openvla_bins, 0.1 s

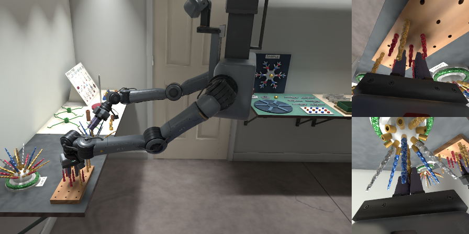R -476 58 1605, -57 81 -18, 66 31 -68, 9. L -476 261 1325, -18 79 59, -85 18 -49, 23. Base. Camera 1594, 3 -92 -39

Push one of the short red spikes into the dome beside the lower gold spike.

128 128 128 128 128 128 0 128 128 128 128 128 128 0 128 128 128
